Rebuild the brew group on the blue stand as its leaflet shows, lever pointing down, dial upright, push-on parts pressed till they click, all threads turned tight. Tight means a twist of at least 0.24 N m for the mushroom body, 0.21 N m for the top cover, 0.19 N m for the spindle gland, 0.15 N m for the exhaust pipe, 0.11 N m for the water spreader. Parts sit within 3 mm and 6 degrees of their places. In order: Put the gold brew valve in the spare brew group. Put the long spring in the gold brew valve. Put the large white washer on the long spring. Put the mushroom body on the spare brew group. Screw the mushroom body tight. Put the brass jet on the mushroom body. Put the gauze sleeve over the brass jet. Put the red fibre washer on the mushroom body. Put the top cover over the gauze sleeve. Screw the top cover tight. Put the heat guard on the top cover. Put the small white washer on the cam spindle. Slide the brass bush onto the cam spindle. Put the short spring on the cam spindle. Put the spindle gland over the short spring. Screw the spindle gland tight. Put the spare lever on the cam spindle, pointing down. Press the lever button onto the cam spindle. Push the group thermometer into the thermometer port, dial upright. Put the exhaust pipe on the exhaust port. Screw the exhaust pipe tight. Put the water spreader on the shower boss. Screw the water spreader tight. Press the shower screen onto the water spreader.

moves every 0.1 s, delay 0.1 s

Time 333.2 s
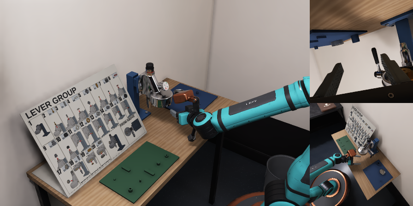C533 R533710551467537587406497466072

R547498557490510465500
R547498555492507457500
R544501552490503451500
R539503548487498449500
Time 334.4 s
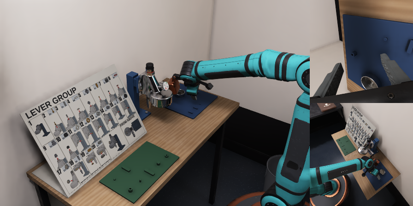C533 R551717601521583551483554418072

R458508527461481509500
R463507521465485511500
R472504515473489510500
R482502510481492508500
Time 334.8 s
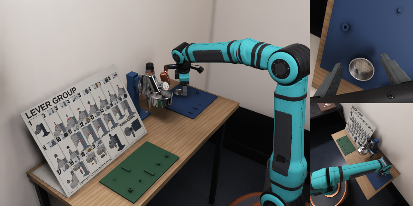C533 R537720611506599513500513401072

R491501504
R497500501495498502500
hold
hold
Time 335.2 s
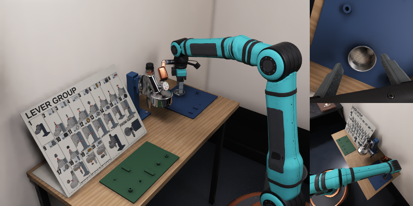C533 R534721613500600500506500400072

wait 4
R501499498
hold
hold
hold
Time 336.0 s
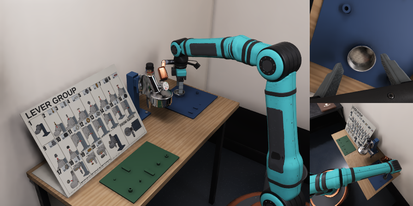C533 R534721613500600500506500400072

R500505499
R500511499
R499515499
R500514500
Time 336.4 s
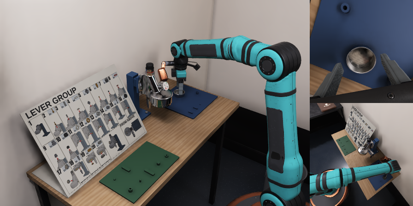C533 R534723613500600500506500400072

R500512499
R501510499
hold
hold
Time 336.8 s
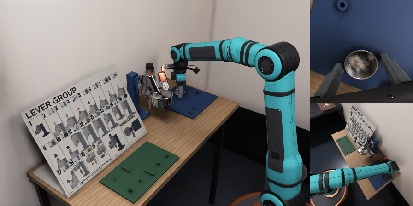C533 R534728613500600500506500400072

hold
R500499500500501500460
R500499500500501500460
R500499499500500500460
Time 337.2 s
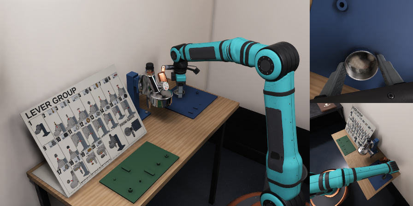C533 R534728613500600500505500400058

R501499499500500500490
R501499499500500500490
R501499499500500500490
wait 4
R500489499
R498477497
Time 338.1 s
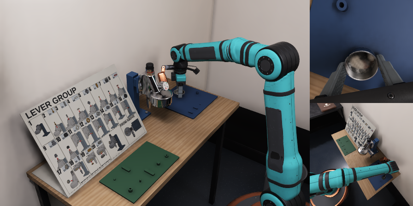C533 R534728613500600500505500400058

R492460491501502502500
R485448484501503503500
R478440477501505504500
R473437472500506505500
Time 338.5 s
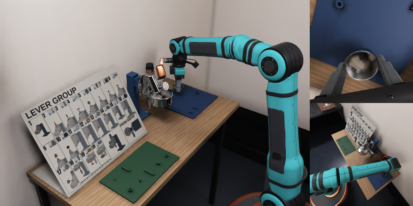C533 R529712608498600501502501400058

R471437469500507506500
R471436467501507507500
R471437466505505506500
R472437465509502504500
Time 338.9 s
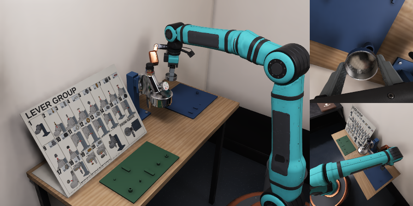C533 R519691598491600503494503400058

R474438464513499503500
R475438464515496501500
R476438464514493500500
R477438464510491497500
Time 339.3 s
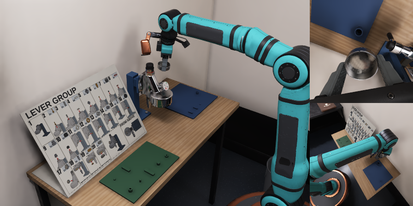C533 R510670585489598519497519402058

R477440460502490495500
R478444455495489493500
R478455447489488492500
R479467442485488491500
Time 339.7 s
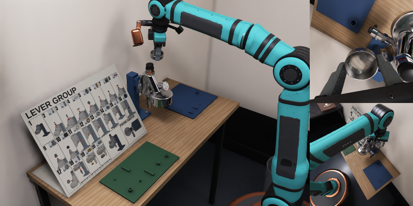C533 R502651571493598517511517402058

R483483445485490493500
R487498456487492494500
R493510472
R498516486
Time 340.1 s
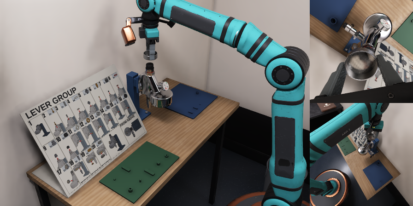C533 R496648555500600502522502402058

R501515496
R502511499499500500500
hold
R502502500
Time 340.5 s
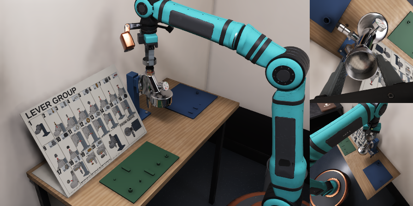C533 R496653554500600500522500403058

hold
hold
R501500500500500500512
hold
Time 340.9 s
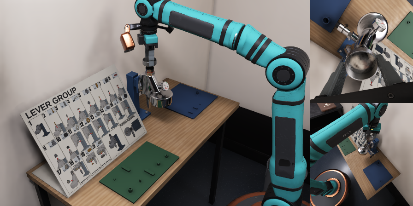C533 R496653554500600500522500403070

hold
R502498499
hold
hold
hold
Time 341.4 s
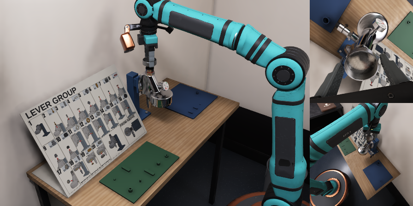C533 R496653554501600500522500403070

hold
R501500500499500505500
R500501499497500513500
R499502499495500524500
R498504498492500533500
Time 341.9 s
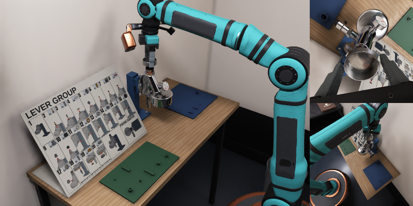C533 R495654554488599497523500403070

R498505498491500540500
R497505498490500544500
R497504499490500545500
R496503499490501546500
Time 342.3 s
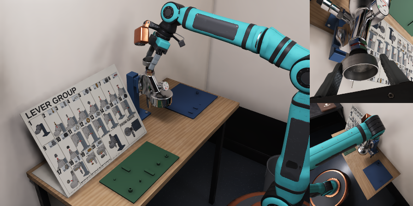C533 R494656553449585487523499403070

R496502500490501545500
R497502500490501544500
R498501500490501543500
R498501501490501543500
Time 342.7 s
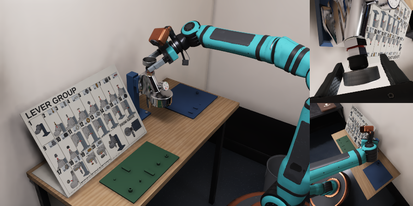C533 R492657552412541478524500403070

R499500501491501540500
R499500502493501533500
R500499501495501523500
hold
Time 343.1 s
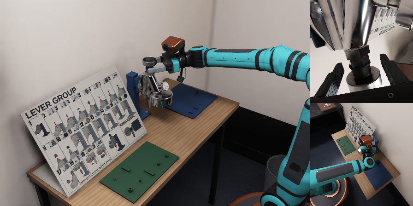C533 R492657553403501477523500403070

R501498499499500505469
hold
hold
hold
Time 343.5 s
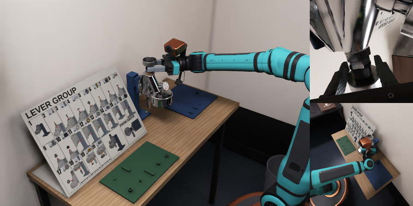C533 R492657553403497477523500403039

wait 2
R501498499
R501496499
R500492499
R500487499
R501483499
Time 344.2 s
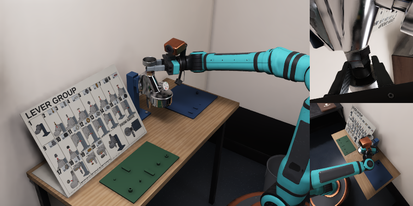C533 R492656553403497477523500403039

R501482499
R501485499
hold
R501495500
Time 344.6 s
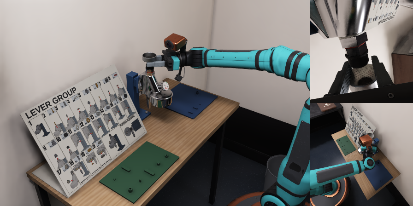C533 R492651553403497477523500403039

hold
hold
hold
R511499497500501500500
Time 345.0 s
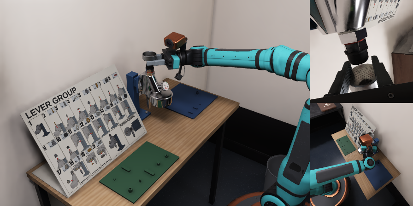C533 R492650553403497477523500403039

R522499496500502500500
R535498494500503500500
R541499494500504499500
R544499493500504499500
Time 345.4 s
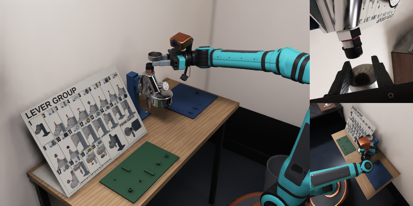C533 R501650551402497480520500402039

R546500493500504498500
R546500493500504498500
R545502492500504498500
R544507492501504499500
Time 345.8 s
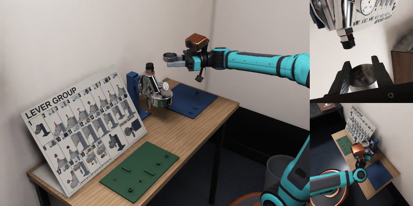C533 R517651549401499485515500401039

R541515493501504498500
R534526495500503498500
R525535496500502497500
R515544498500502497500
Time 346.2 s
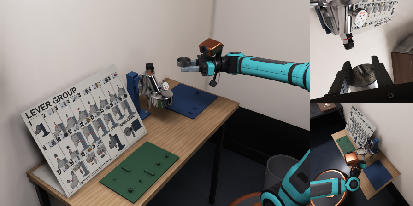C533 R529658547401501489511500401039

R508547498501501497500
R504549498501500497500
R502549499500500497500
R501549499500500497500
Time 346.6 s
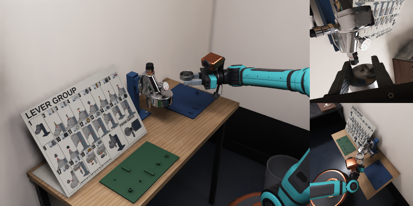C533 R531673547401504490510500401039

R500548499500500497500
R500548499
R499548499500500497500
R495546498
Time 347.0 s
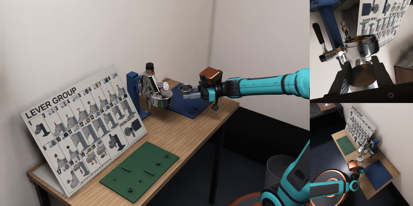C533 R531692547401507490510500401039

R488541497501500497500
R479530497
R472520497
R468510496
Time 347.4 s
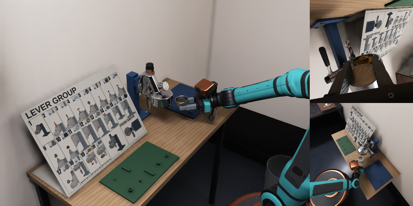C533 R526703547401509490510500401039

R467504495
R467500495
R467499495
R468498496500500501500
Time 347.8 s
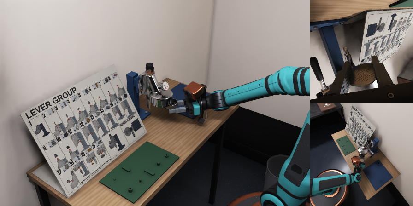C533 R513705545401509490510500401039

R471497496499500503500
R479494497499500508500
R487491498499500512500
R494493499499500511500
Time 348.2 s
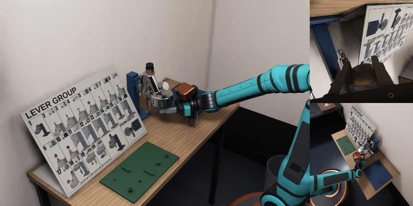C533 R505704544401504490510500401039

hold
hold
hold
hold
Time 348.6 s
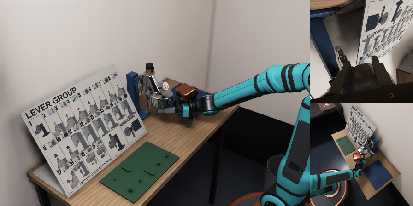C533 R504703544401497490510500401039

R501497500
R502496500
R502494500
R502494499
hold
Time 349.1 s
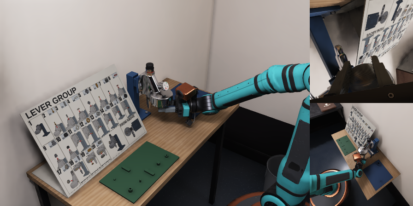C533 R504702544401497490510500401039

hold
hold
R501496500
R501493500
R501491499
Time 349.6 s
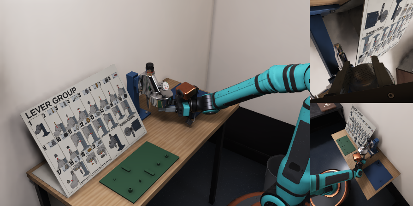C533 R504702544401497490510500401039

R501490499
hold
R501490499
hold
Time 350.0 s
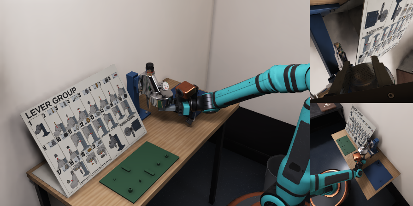C533 R504701544401498490510500401039

hold
R501495499
R501498500
R501502500
R501505499
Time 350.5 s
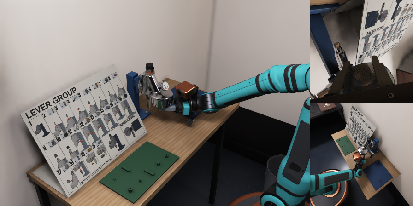C533 R504701544401497490510500401039

R501506499
hold
hold
hold
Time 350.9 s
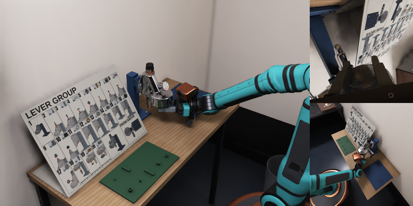C533 R504702544401496490510500401039

hold
hold
hold
R510500501501500495500
R520500502501500491500
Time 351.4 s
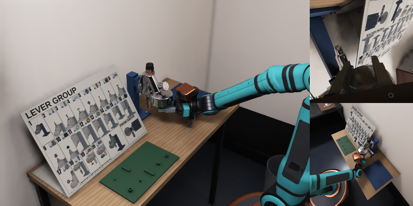C533 R504703544401497490510500401039

R534499503501500488500
R544497504501500487500
R553494505501500488500
R558488506501500490540
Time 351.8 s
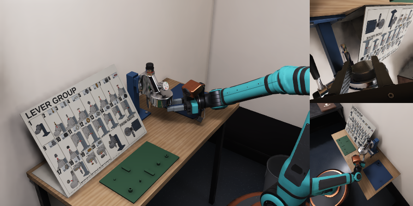C533 R518702546401512490510500401039

R561480506501500492540
R562473506501500494540
R560469506501500495523
R556469505
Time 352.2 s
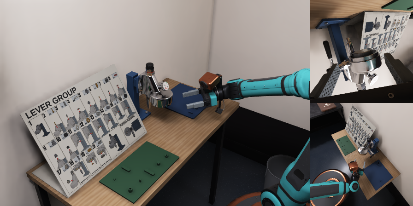C533 R537696548402519490510500401090

R544475504500500497500
R532481502
R518489501
hold
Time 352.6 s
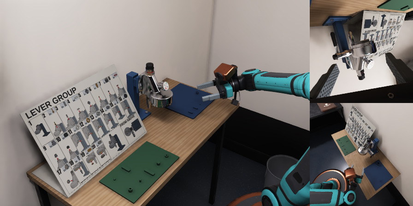C533 R552688549403522490510500401090

hold
hold
hold
hold
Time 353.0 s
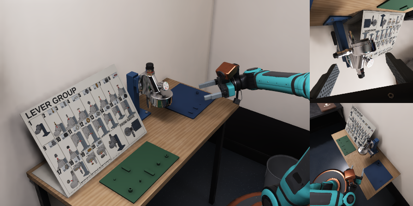C533 R552688549403522490510500401090

hold
hold
hold
hold
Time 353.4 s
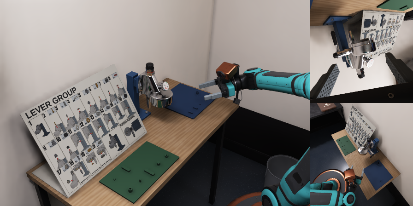C533 R552688549403522490510500401090

hold
hold
hold
hold
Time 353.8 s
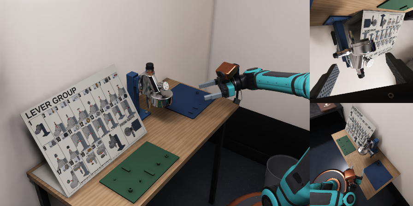C533 R552688549403522490510500401090

done
